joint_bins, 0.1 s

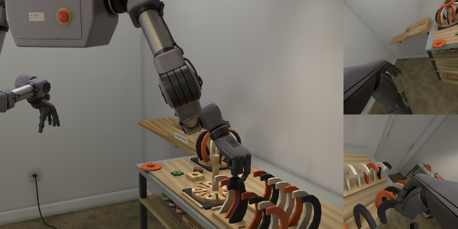R joints -42 31 109 -5 -90 134, 116 -521 211, -1 -3 -100, -44 -90 3, 2, tips 15 38 124, 21 56 125, 5 55 125, -11 40 64, -27 38 58. L joints -20 14 117 9 -59 7, 372 324 259, 0 0 -100, -100 0 0, 96, tips 15 12 123, 26 -105 124, 5 -106 125, -16 -106 122, -40 -102 103. Torso joints 789. Base. Camera -1172 -693 697, 93 28 -21, 29 -96 0

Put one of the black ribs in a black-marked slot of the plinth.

119 115 132 103 147 106 0 128 128 128 127 127 128 128 128 128 128 128 126 128 128 128 128 128 128 128 128 128 255 128 128 128 128 128 128 128 128 128 128 128 128 128 128 128 128 128 128 128
